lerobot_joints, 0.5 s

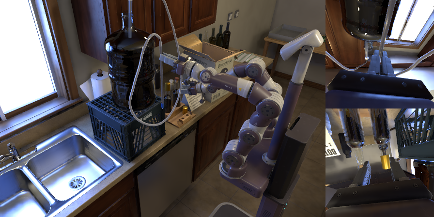R joints -12 6 24 106 0 -26 0, 596 -70 1160, 92 20 -35, -22 98 0, 51. L joints 12 -18 -9 111 -16 -4 16, 447 268 1541, 97 19 17, -19 98 -1, 9. Torso joints 709. Base. Camera -273 1071 2012, 55 -61 -57, -74 -67 -1
{"right_j1.pos": -12.4, "right_j2.pos": 6.3, "right_j3.pos": 24.0, "right_j4.pos": 105.8, "right_j5.pos": -0.3, "right_j6.pos": -25.9, "right_j7.pos": 0.1, "right_grip.pos": 54, "left_j1.pos": 12.1, "left_j2.pos": -17.7, "left_j3.pos": -9.5, "left_j4.pos": 110.9, "left_j5.pos": -15.6, "left_j6.pos": -3.6, "left_j7.pos": 16.3, "left_grip.pos": 9, "t1.pos": 708.5, "forward.pos": 0.0, "left.pos": 0.0, "turn_left.pos": 0.0}

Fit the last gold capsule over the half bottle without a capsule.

{"right_j1.pos": -7.3, "right_j2.pos": 5.6, "right_j3.pos": 35.3, "right_j4.pos": 115.9, "right_j5.pos": 0.5, "right_j6.pos": -46.7, "right_j7.pos": -0.8, "right_grip.pos": 54, "left_j1.pos": 12.1, "left_j2.pos": -17.7, "left_j3.pos": -9.5, "left_j4.pos": 111.0, "left_j5.pos": -15.6, "left_j6.pos": -3.7, "left_j7.pos": 16.3, "left_grip.pos": 0, "t1.pos": 708.5, "forward.pos": -0.1, "left.pos": -0.2, "turn_left.pos": 0.0}
